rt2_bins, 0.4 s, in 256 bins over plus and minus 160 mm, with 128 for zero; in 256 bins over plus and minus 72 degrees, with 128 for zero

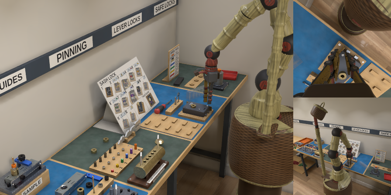R 337 9 84, 0 1 -100, -65 76 0, 17. Base. Camera -401 2091 1137, 43 -79 -43, -88 -48 0

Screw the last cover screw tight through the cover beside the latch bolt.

0 147 127 134 128 128 207 222 128 128 128
